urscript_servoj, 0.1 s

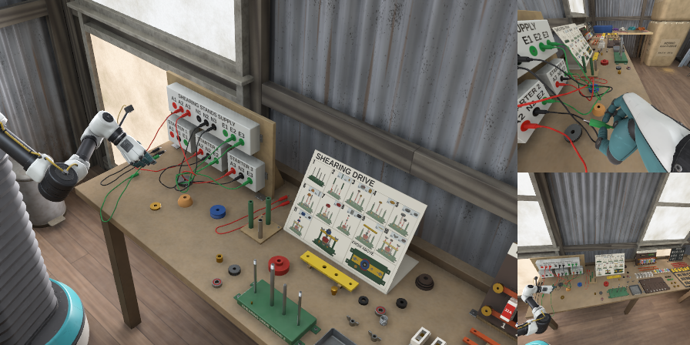R joints -12 54 112 3 -104 152, 342 -584 136, 47 -37 -80, -62 -78 0, 2, tips 18 35 106, 19 58 107, 6 45 63, -10 43 56, -22 42 50. Torso joints 397. Base. Camera -1045 -1499 1271, 76 28 -59, 34 -94 0
servoj([-0.2103, 0.9458, 1.9583, 0.0513, -1.8186, 2.6536])
rq_move(251)
set_thumb([0.018, 0.035, 0.106])
set_index([0.019, 0.058, 0.107])
set_middle([0.006, 0.045, 0.063])
set_ring([-0.010, 0.043, 0.056])
set_little([-0.022, 0.042, 0.050])
set_torso([0.397])
set_base([0.000, 0.000, 0.0000])

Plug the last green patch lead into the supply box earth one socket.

servoj([-0.2345, 1.0918, 1.9415, 0.1871, -1.7994, 2.7503])
rq_move(255)
set_thumb([0.018, 0.039, 0.104])
set_index([0.019, 0.055, 0.105])
set_base([0.000, 0.000, -0.0001])
